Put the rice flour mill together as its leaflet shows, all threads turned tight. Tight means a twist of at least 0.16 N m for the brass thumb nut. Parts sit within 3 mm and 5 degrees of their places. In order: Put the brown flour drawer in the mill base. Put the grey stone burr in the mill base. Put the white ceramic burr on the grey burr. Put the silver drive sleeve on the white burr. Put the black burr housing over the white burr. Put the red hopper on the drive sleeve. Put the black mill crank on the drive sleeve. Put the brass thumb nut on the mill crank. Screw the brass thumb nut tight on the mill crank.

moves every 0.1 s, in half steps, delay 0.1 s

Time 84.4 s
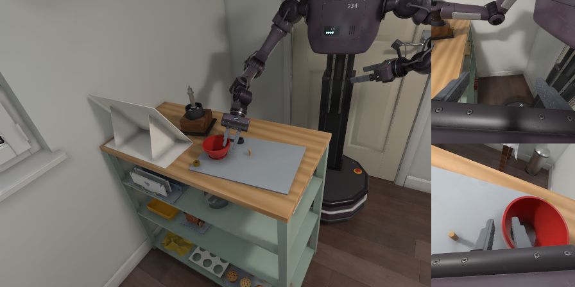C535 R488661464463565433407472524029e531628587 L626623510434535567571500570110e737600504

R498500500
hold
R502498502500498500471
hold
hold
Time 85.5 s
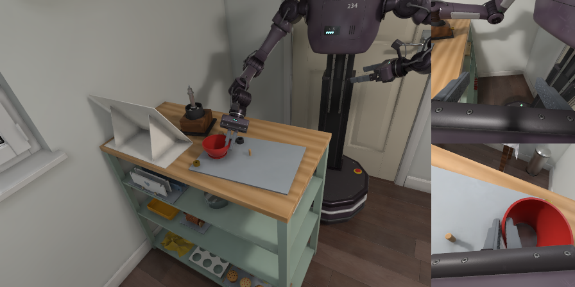C535 R488662463464565433407472523009e530627587 L626623510434536567571500570110e737600504

R497452510502510502500
R485428526504520504500
R477414546503528506500e494496503
R471408557503534508500e495498506
R469408563503536508500e496496502
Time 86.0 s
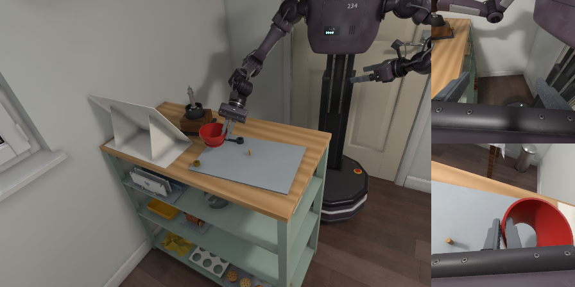C535 R485650467456565438410470533009e529626588 L626623510434535567571500570110e737600504

R468406565503534508500e496496498
R468408565501532508500e499498492
R468410567499530506500
R468410569500528504500
R466414571498526500500
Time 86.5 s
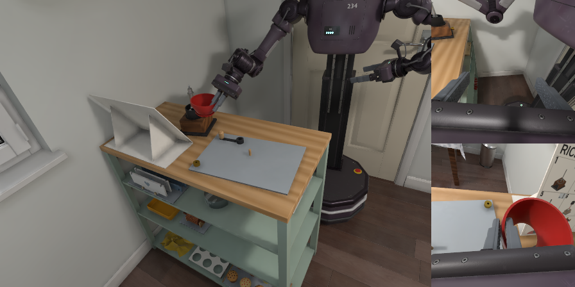C535 R476624485433562458429464560009e529627587 L626623510434535567571500570110e737600504

R463420574496522498500
R459430578496518496500
R454442583497514494500
R452462581497510490500
R455480577497504488500
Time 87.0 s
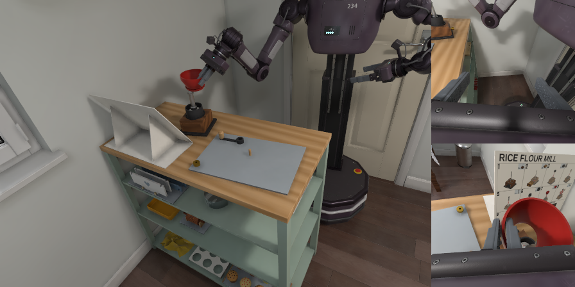C535 R465604505429563469440468573009e535630577 L626623510434536567571500570110e737600504

R463494560499502490500
R475506539499500492500
R488516521
R497520510
R502512504
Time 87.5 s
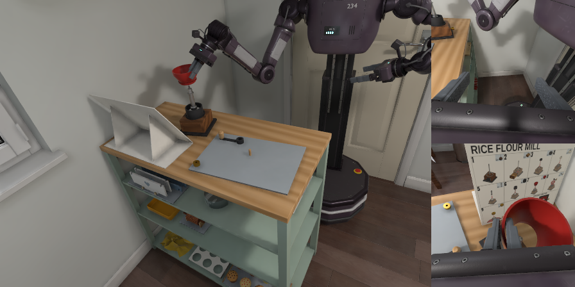C535 R456604519434568469439475575009e540630569 L626623510434536567571500570110e737600504

hold
hold
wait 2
R502498500
hold
hold
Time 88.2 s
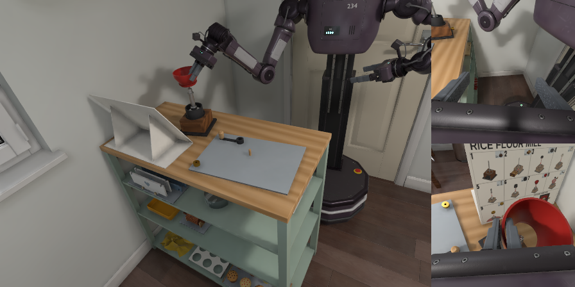C535 R456606519434568469439475575009e541631570 L626623510434536567571500570110e737600504

hold
R504500502
R504504500502500500500
R504522500
R502544502
R500564502
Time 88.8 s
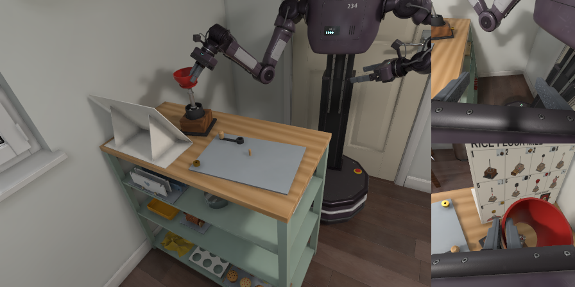C535 R456608518434569470439474575009e541632572 L626623510434536567571500570110e737600504

R502574502
R502576504
R502572504
R502558502
R502540502
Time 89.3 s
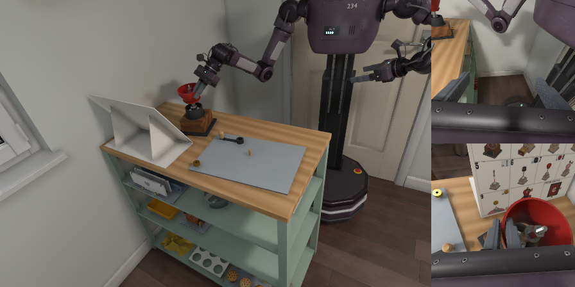C535 R456628518434569470439474575009e542636591 L626623510434536567571500570110e737600504

R502524502
R504514500
R502510502
R502510502
hold
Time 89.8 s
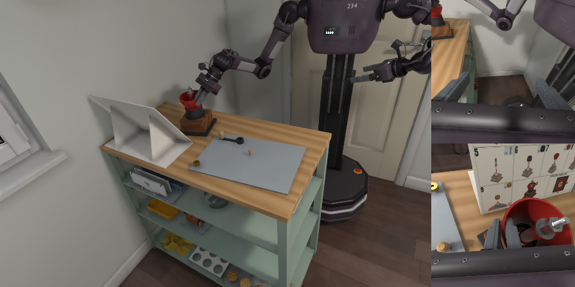C535 R456636518434569470439474575009e541635599 L626623510434536567571500570110e737600504

hold
hold
R502500502500500500520
hold
R502498500
hold
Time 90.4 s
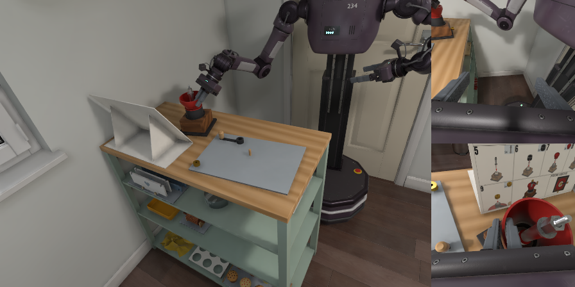C535 R456636518434568470439474575016e540635600 L626623510434536567571500570110e737600504

hold
hold
R515484510
R528468515
R536456518
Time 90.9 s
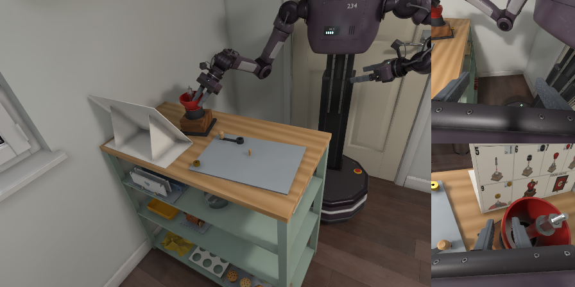C535 R458634519434568470439474575029e541635599 L626623510434536567571500570110e737600504

R536450516
R538458506500498500500
R539474494498494500504
R549500477494490499500
R563522461492488499508
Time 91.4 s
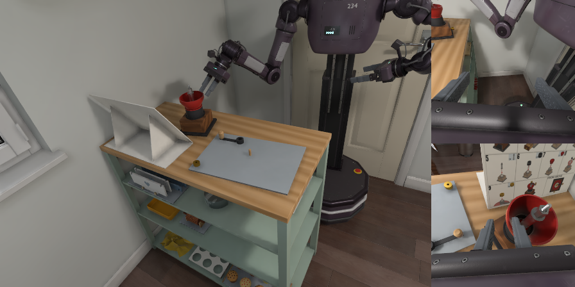C535 R469625520435568466437475573029e551640588 L627623510434535567571500570110e737600504

R568540449488484499500
R567554445486482498503
R563566445482480496500e492488586
R556574446481476494504e500488572
R555576446481474494500e506490553
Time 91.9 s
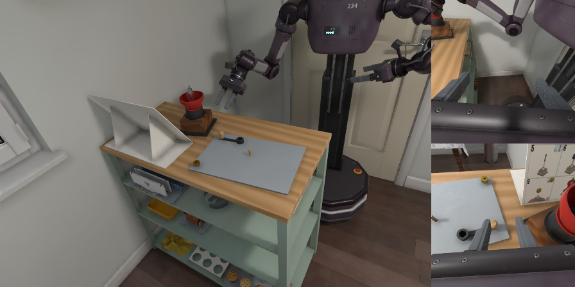C535 R486639506443564448425486564044e553640604 L627623510434536567571500570110e737600504

R555574446481474492500
R554564450483476492500
R551552456487482494500
R538540468492488497500
R523526478496492500500
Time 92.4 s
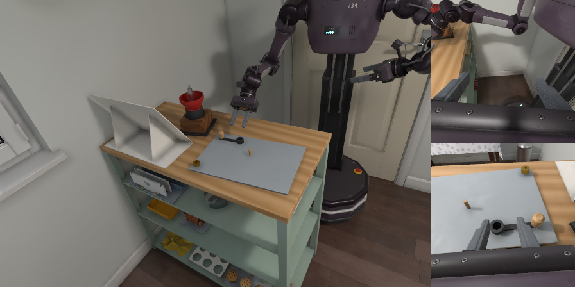C535 R501656492460559430413499549044e555639613 L627623510434536566571500570110e737600504

R511512491e505504493
R504504498
hold
hold
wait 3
R498498504
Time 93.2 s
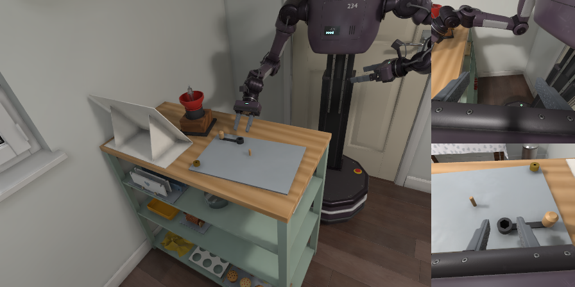C535 R503659490461558428412499547044e556639613 L627623510434535567571500570110e737600504

hold
hold
hold
Re486494502
Re460480514
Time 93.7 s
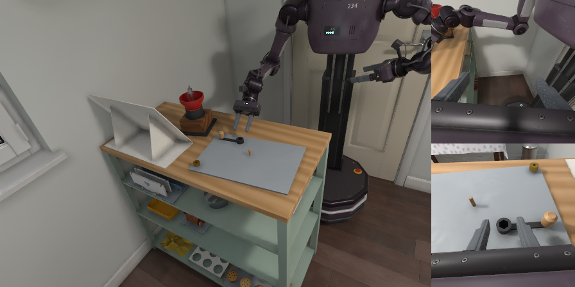C535 R502659490461558428412499547044e556639613 L627623510434535567571500570110e737600504

Re441468521
Re437462519
Re440460515
R502498500e440458511
Re441456507
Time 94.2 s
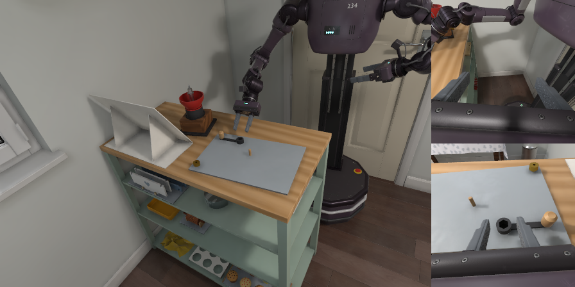C535 R502659490461558428412499547044e542631618 L626623510434536566571500570110e737600504

Re445454506
Re455460503
hold
hold
hold
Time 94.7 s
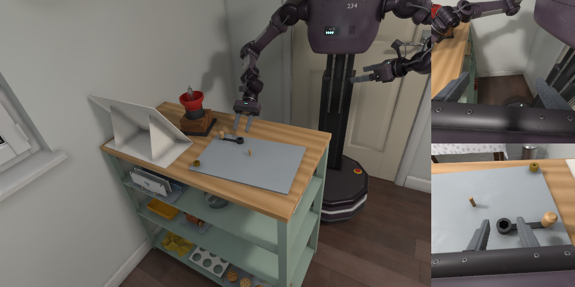C535 R502659490461558428412499547044e530621619 L626623510434536567571500570110e737600504

R498510498
R493524491
R491530487
R493528487498500500500
R495526489
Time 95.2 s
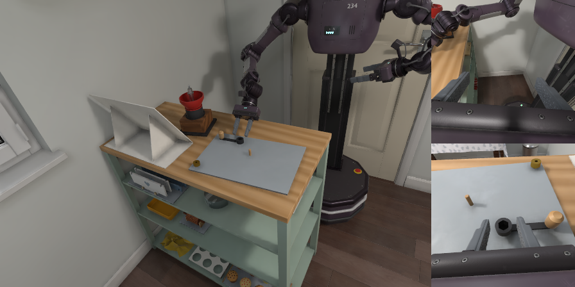C535 R501664487461558428412500547044e530622617 L626623510434536566571500570110e737600504

R497520492
R498510498
R500502502
hold
R500500502500500500460
R500500502500500500460
R502498502500500500460
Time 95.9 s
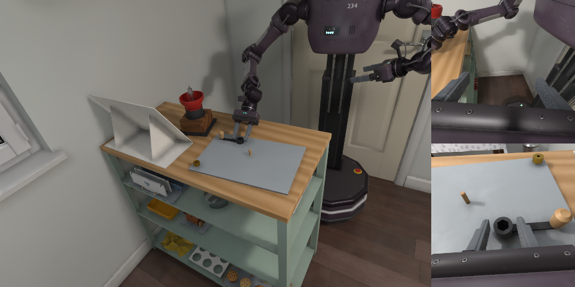C535 R500668486461557428412500547044e531624615 L626623510434536567571500570110e737600504

hold
hold
R500498502500500500468
hold
hold
hold
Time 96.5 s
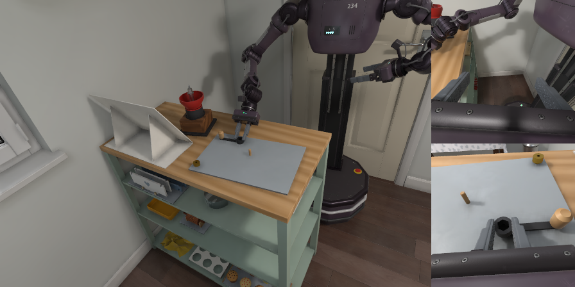C535 R500668486462557428412500547027e531624615 L626623510434536567571500570110e737600504

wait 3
R500478502
R495456506500498500500
R480434516500496500500
R467422524500496498500e478470518
R456416529500494500500e476466517
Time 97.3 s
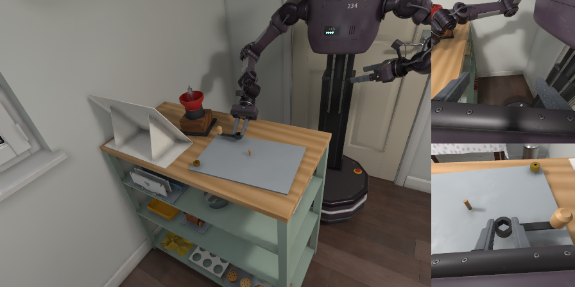C535 R498660487463557427411500546027e528621617 L626623510434535567571500570110e737600504

R452414533500492502500e474458519
R452414535500492502500e472454517
R452414535500490502500e474454515
R452416535500490502500
R452414537500490502500
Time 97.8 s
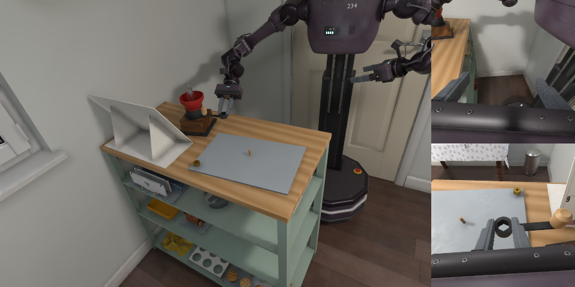C535 R485637495468557424408500539027e522609622 L626623510434536567571500570110e737600504

R453418543502492504500
R450422547500492504500
R448430552500492502500
R445438560
R442450568500498500500
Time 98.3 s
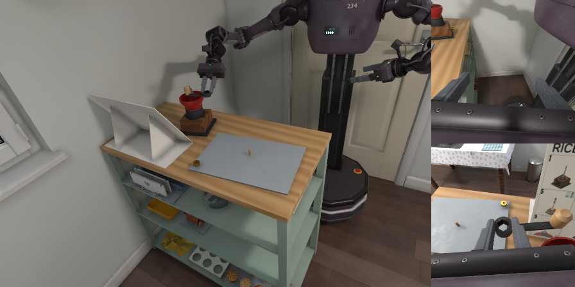C535 R471616507473556422405498531027e518600626 L626623510434536567571500570110e737600504

R441464572
R443480572500502498500
R450492567500504496500
R462502554
R476506537500502498500
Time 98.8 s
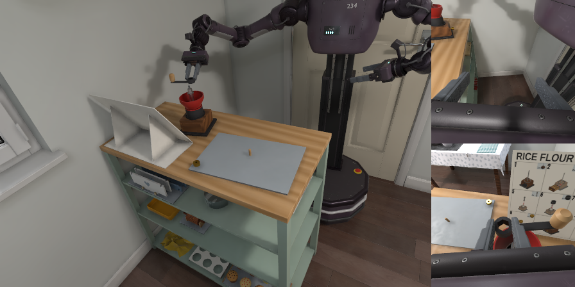C535 R455608526474557422405500531027e519599629 L626623510434536566571500570110e737600504

R490514519
R499520506
hold
R504502500
hold
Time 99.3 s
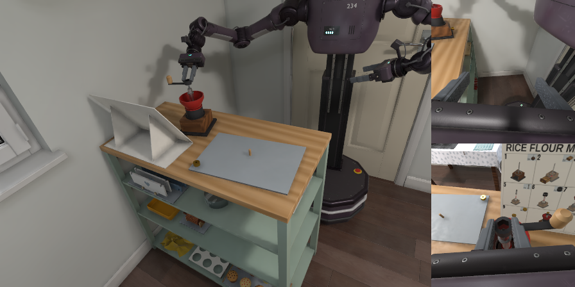C535 R451612531474557422405501532027e520601629 L626623510434536566571500570110e737600504

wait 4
R506496501
hold
hold
hold
R504500500502500502500
